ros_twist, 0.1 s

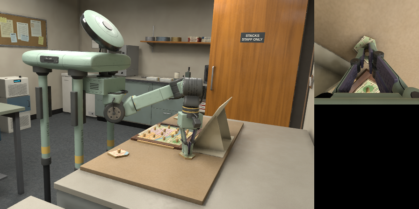R 692 -197 43, 0 -1 -100, -81 -59 0, 8. Base. Camera 950 -1096 403, -40 90 -20, 91 41 4

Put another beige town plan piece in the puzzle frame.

twist: {linear: {x: 0.000, y: 0.000, z: 0.099}, angular: {x: 0.00, y: 0.00, z: 0.00}}
gripper: {position: 0.000}
cmd_vel: {linear: {x: 0.000, y: 0.000}, angular: {z: 0.00}}
